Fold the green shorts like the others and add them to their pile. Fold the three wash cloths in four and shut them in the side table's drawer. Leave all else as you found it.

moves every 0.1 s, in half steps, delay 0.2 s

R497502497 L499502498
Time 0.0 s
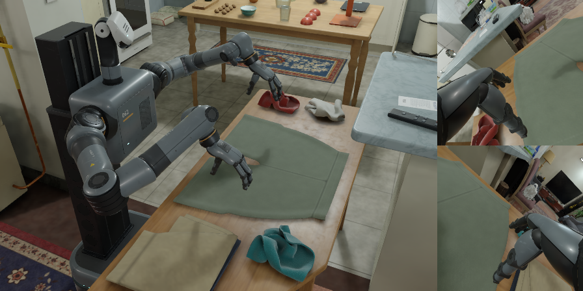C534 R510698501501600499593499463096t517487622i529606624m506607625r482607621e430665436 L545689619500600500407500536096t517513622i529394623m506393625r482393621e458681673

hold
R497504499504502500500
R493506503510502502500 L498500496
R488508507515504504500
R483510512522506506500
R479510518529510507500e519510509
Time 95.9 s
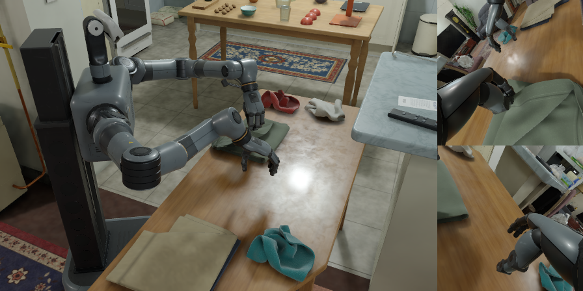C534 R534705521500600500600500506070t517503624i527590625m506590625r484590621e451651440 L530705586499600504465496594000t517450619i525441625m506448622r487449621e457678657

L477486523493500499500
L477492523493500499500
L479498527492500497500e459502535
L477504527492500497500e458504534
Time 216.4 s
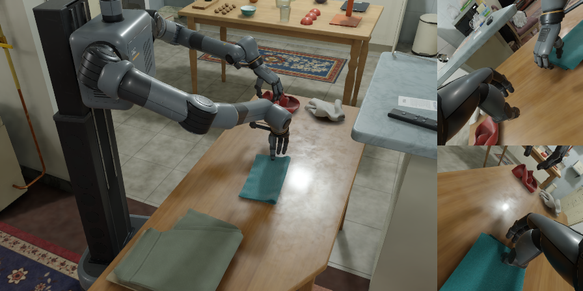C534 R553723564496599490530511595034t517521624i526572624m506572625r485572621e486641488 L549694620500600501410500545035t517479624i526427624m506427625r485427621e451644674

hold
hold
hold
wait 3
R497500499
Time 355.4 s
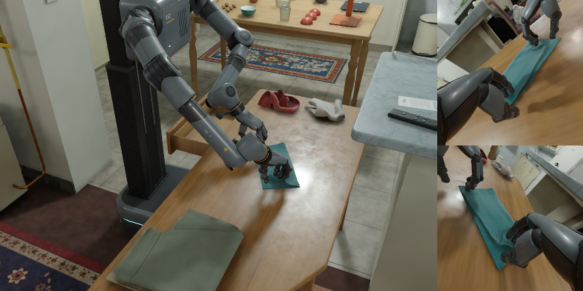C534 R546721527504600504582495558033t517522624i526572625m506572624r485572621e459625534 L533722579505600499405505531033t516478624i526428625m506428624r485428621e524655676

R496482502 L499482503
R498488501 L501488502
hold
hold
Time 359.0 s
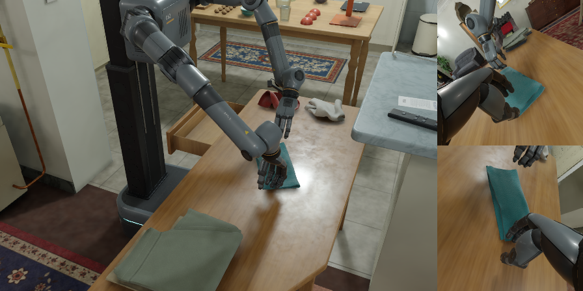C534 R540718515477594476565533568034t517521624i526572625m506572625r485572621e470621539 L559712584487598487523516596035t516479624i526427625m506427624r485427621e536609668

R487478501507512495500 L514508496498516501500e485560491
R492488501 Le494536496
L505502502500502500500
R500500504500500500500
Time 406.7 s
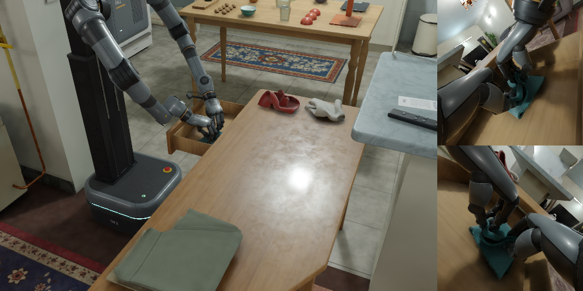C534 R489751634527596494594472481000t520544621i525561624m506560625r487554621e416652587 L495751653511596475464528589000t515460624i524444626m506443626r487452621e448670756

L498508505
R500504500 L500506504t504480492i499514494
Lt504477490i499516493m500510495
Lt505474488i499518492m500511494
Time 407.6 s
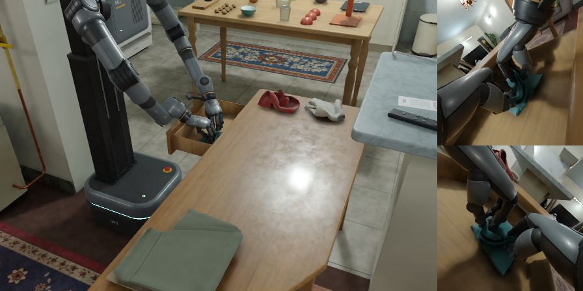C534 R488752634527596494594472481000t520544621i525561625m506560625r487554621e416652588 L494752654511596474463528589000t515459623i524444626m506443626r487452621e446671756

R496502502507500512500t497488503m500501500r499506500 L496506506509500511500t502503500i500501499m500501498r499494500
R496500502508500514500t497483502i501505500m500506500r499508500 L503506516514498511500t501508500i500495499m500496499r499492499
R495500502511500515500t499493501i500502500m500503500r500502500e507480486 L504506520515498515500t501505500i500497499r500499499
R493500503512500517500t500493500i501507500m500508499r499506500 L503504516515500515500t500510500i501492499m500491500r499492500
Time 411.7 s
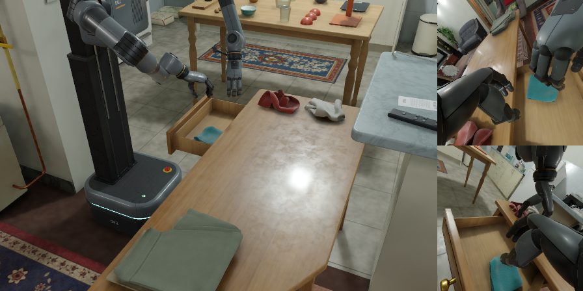C534 R482709665517598508596482520037t516520624i526574625m506574624r485574621e429624580 L515706661497600505496495600042t517483624i526424624m506424624r485424621e494603748

R518492551499484494500 L530496478503512497500
R515496539498488495500 L521500482501510497500
R508498523 L511500491
hold
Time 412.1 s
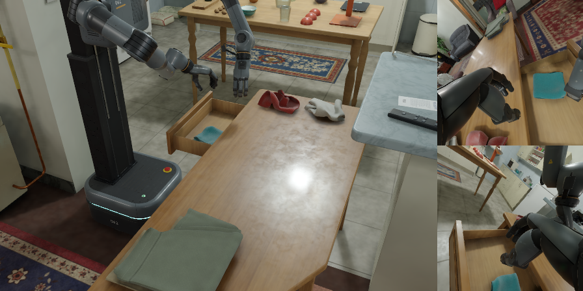C534 R486707678521597509591477534037t516520624i526574625m506574624r485574621e435625588 L523704656500600508507492599042t517483624i526424624m506424624r485424621e496604741

hold
R500502500
hold
hold
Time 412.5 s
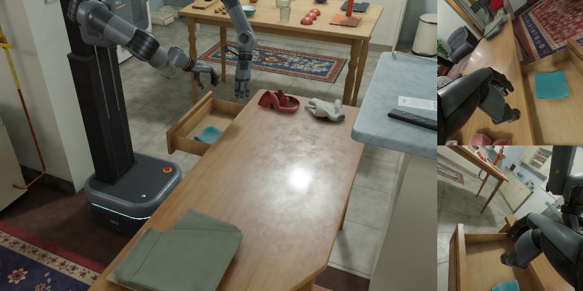C534 R487706681523597509590476536037t516520624i526574625m506574624r485574621e436625590 L524704655500600508509492599042t517483624i526424624m506424624r485424621e496605739

B503500500
B512500501
B525500503
B537500505
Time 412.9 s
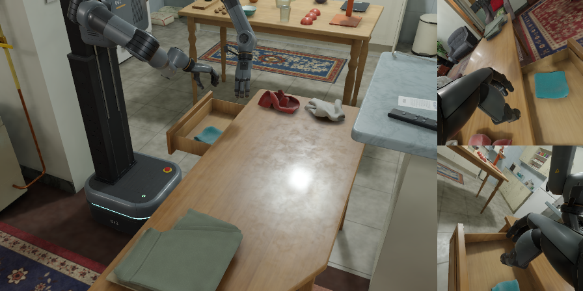C534 R487706680523597509590476536037t516520624i526574625m506574624r485574621e437625589 L524704655501600508509492599042t517483624i526424624m506424624r485424621e496605739

L508508499501500502500 B548500506
L506506499 B556500507
B559500508
B560500509
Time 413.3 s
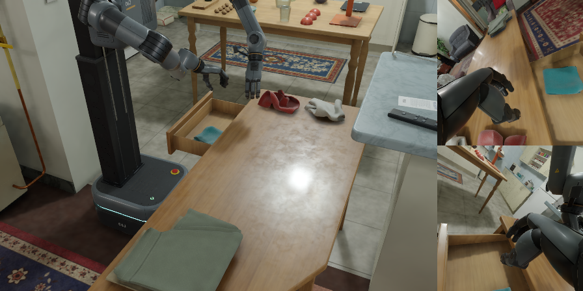C534 R504706675523597509589476538037t516520624i526574625m506574624r485574621e458625582 L541704650500600508507492599042t517483624i526424624m506424624r485424621e514605733

B558501509
B554501509
B546500506
B535500503
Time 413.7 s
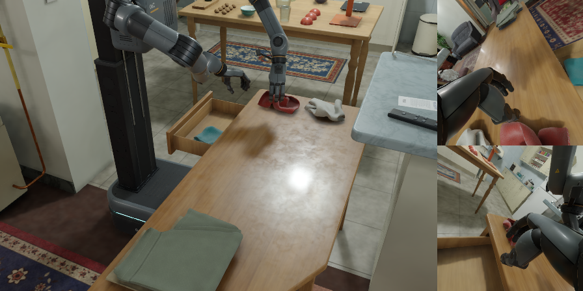C534 R524706668522597510589476540037t516520624i526574625m506574624r485574621e477625575 L562704644500600508505492600042t517483624i526424624m506424624r485424621e531605727

B522500503
B510500502
hold
hold
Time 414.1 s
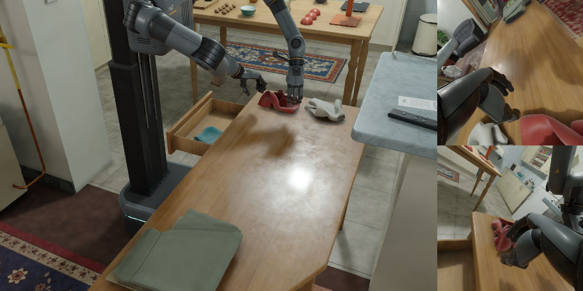C534 R540707663522597510588476541037t516520624i526574625m506574624r485574621e493625570 L578704640499600508503492600042t517483624i526424624m506424624r485424621e545605723

hold
R503502501
hold
hold
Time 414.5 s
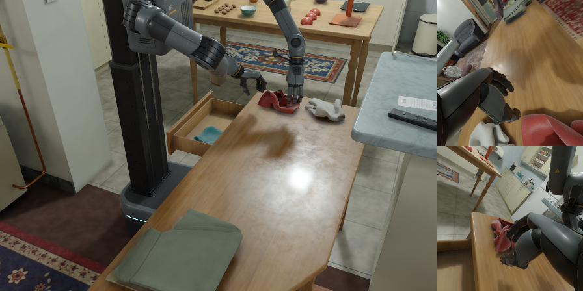C534 R539706664522597510588476541037t516520624i526574625m506574624r485574621e494625570 L577704640500600508503492600042t517483624i526424624m506424624r485424621e545605723

hold
R503506501500502500500t501498500i500502500m500502500r500502500 L501508506
R506514499499506503500 L503518512
R511522500499508503500 L503528516
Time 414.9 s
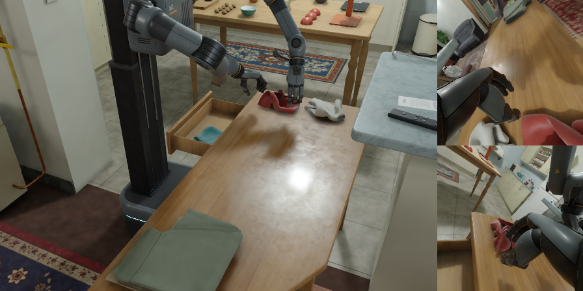C534 R539706664522597510588476541037t516520624i526574625m506574624r485574621e494626570 L578704640500600508503492600042t517483624i526424624m506424624r485424621e545606723

R512526501499510503500 L504532520
R513528499497512503500t500499500 L504536520
R515528500497512503500 L503536521
R515528500499512503500e502514514 L503536516
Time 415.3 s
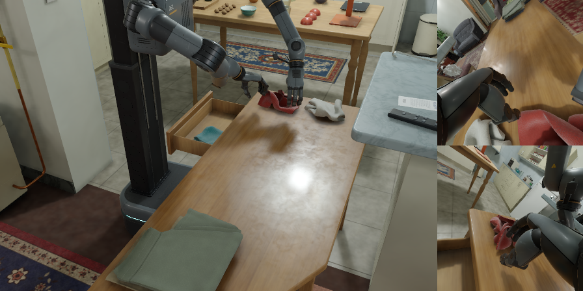C534 R541710663521597508591478536041t517518624i526576625m506575624r485576621e494628572 L578709643500600508503492600042t517483624i526424624m506424624r485424621e545609724

R514528503499510503500 L504536514
R514528507499506503500 L502534510
R516526511 L501530508
R516524512 L501526506
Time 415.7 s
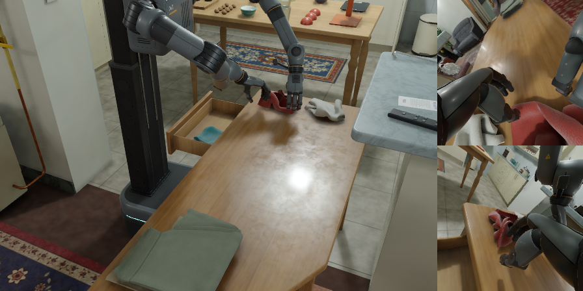C534 R544716663519598506594480528042t517518624i526576625m506576624r485576621e494632576 L579717647500600508503492600042t517483624i526424624m506424624r485424621e544615725

R513520514 L501524506
R510516513 L502518504497500499500
R509512511 L502514504
hold
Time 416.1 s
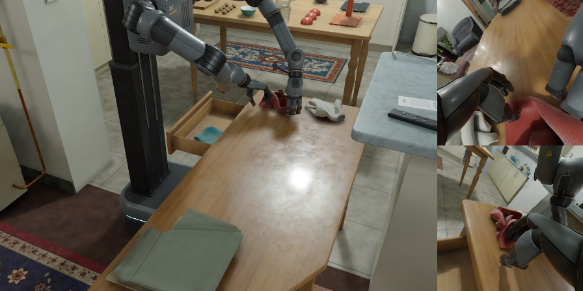C534 R547721665518598505594481527042t517518624i526576625m506576624r485576621e494636580 L579722648500600508503492600042t517483624i526424624m506424624r485424621e543619724

R502502504
Rm500501501
hold
R502502504500502500500
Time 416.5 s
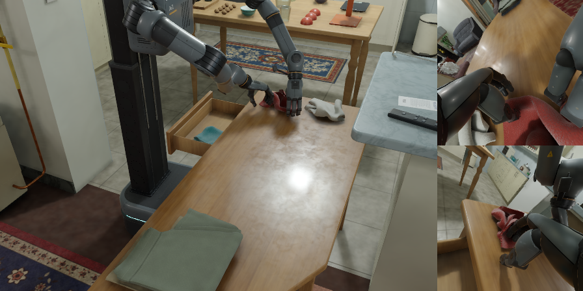C534 R548723666518598505594481528042t517518624i526576625m506575624r485576621e494637582 L579724648500600507503493600042t517483624i526424624m506424624r485424621e543621725

R503504507498512501500 L500504504
R504506514499520503500e503510523 L501504506
R505506515500524504500e504512529 L503506507502498499500
R505506515500524504500 L503504507
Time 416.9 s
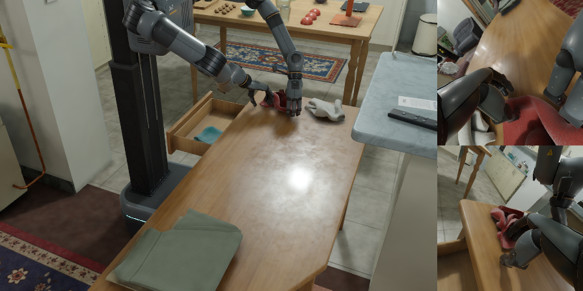C534 R549723667518598504596482520042t517518624i526576625m506577625r485576621e494638584 L579724648500600507503493600042t517483624i526424624m506424624r485424621e543621725

R504506509499516503500m500499499 L502504505500500500500
hold
hold
hold
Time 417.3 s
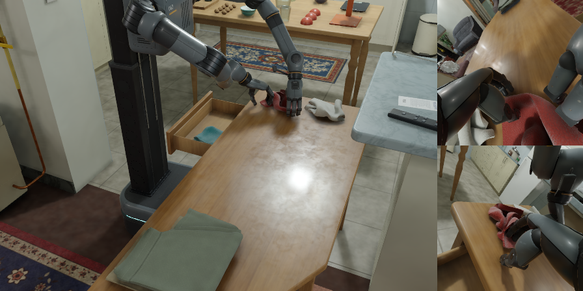C534 R549724669516599502598484508042t517518624i526576625m506576624r485576621e495641589 L579725649501600508503492600042t517483624i526424624m506424624r485424621e543621725

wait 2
Ri500501500 L501504502
hold
L501506502
Rm500500501
L501506502
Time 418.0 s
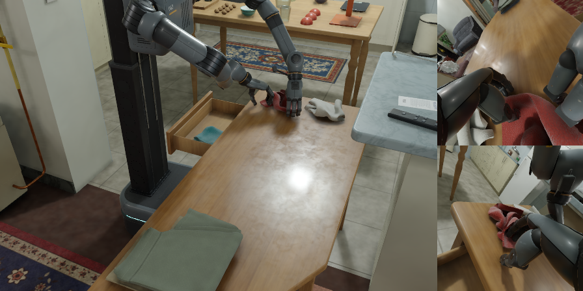C534 R549724669516599502598484508042t517518624i526576625m506576624r485576621e495641589 L579725649501600508503492600042t517483624i526424624m506424624r485424621e543621725

R501506502 Li500499501
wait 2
R503506501499500498500t501502500i500499500m500499500r500496500 L502506504t500497500i500501500r500505500
R503506501498500495500t501508499i500496500m500497499r501494500 L501506506t501490499i500504500m500502500r501506500
R504506500499500494500t502517497i499491499m500494498 L501506508503500501500t501482497i499509498m500505499
R507506501499500494500t502528493i499486497m500491498r500496500 L502506510t502473493i499515497m500509498r500504500
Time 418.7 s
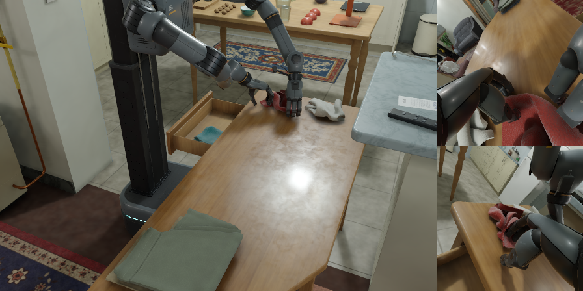C534 R549724669517599502598483508042t516518624i526576625m506576625r485576621e494641589 L579725649500600507503493600041t517483624i526426625m506424624r485424621e543622725

R505504502499500494500t502523493i499486497m500491498r500496500 L501504508t502475492i499516496m500509498r500504500
R503502503500498496500t501517494i499489497m500492498r500495500 L501502508t502479492i499513496m500509498r500505500
R505502502502498495500t501510497i499491498m500493499r501494500 L501502506502500499500t502487495i499511497m500507499r500505500
R504504500501500493500t500503500i500494499r500495500 L501502506t501492498i499509498r500505500
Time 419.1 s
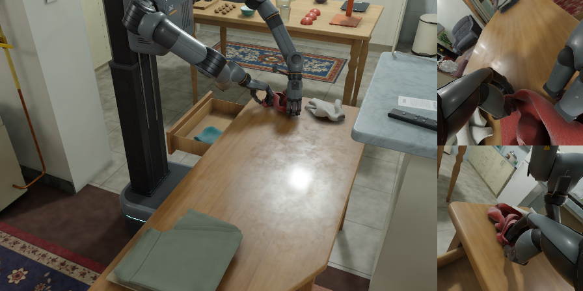C534 R551724669521598501597479508007t518541618i525563622m506567623r485569621e494642589 L579726651500600509503491600009t518460619i525437623m506432623r485431621e543621725

R504506500501500493500t501505499i499493499m500496500r500495500 L500504504503500501500t502491497i499510498m500504500r500504500
R505506502499500494500t500502500i500494499m500497500r500496500 L501504506t501493498i499509498r500504500
R505506502499500492500r500496500 L501504508t502491497i499511497m500505499r500504500
R505506502500500491500t500501501m500498501r500497500 L501506508502500499500t501492497i499510497m500504499
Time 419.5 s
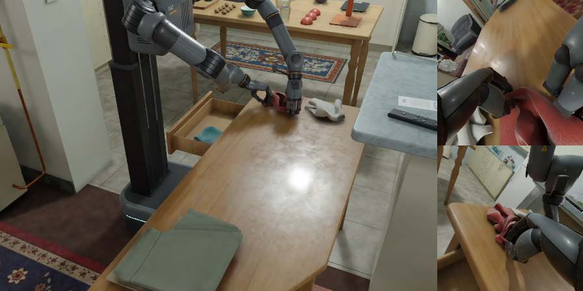C534 R552724669526596502596474509000t518545618i525560623m506561622r486562621e493643590 L579726651500599510502490599004t518458619i525438623m506437623r486437621e543621725

R505506502501500488500t501508498i499491498m500496500r500497500 L501506508504500500500t502483493i499515495m500507498r500502500
R505506502501500488500 L501506508
R505506502501500487500t502516492i499486495m500494498r500497500 L501506508504502500500t503481491i499516494m500507497r500501500
R505506502502500484500t503518491i499484494m500493498r500497500 L501506508504500500500t503480491i499518494m500508497r500502500
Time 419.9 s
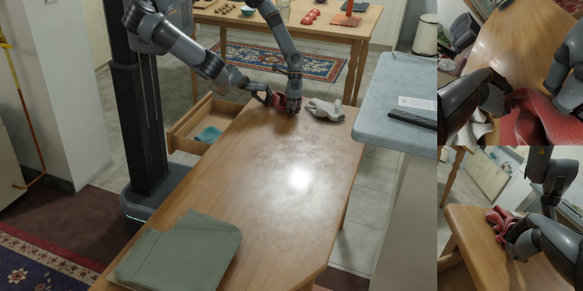C534 R552724669533595503594467509000t518545619i525559623m506558623r486559621e492645590 L579726652500599511502489599003t517458620i525438624m506438623r486441621e543620725

R503506503502500480500t503519491 L501506508506500499500
R503506501501500478500i499484494m500495499r500498500 L501506508506500499500
R504504500501500482500i499483493m500495498r500498500 L501506508506500499500t503479490i498519493m500508497r500501500
R503504503500500491500t504517492m500494498r500497500 Lm500509497r500501500
